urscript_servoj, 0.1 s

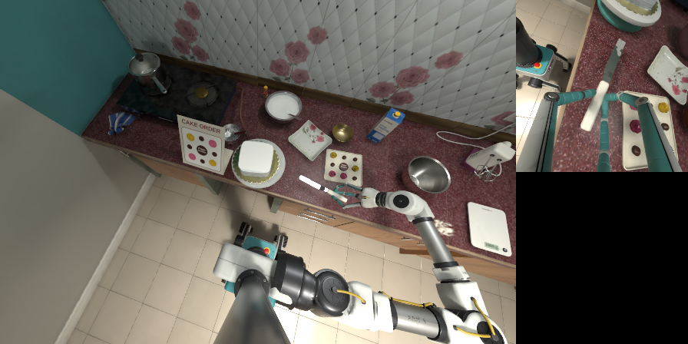R joints 77 90 -83 112 -62 60 -155, 450 -270 72, 16 57 -80, 97 -25 1, 11, tips 0 -19 199, 4 8 199, -2 8 198. Torso joints 279. Base. Camera 112 6 958, 34 12 -93, 32 -95 -1
servoj([1.3485, 1.5676, -1.4475, 1.9483, -1.0746, 1.0424, -2.7123])
rq_move(239)
set_thumb([0.000, -0.019, 0.199])
set_index([0.004, 0.008, 0.199])
set_middle([-0.002, 0.008, 0.198])
set_torso([0.279])
set_base([0.000, 0.000, 0.0000])

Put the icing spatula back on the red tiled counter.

servoj([1.2750, 1.5647, -1.4984, 1.9239, -1.0674, 0.9404, -2.7987])
rq_move(148)
set_thumb([0.000, 0.028, 0.176])
set_index([-0.044, -0.025, 0.162])
set_middle([0.044, -0.025, 0.162])
set_base([0.000, 0.000, 0.0001])
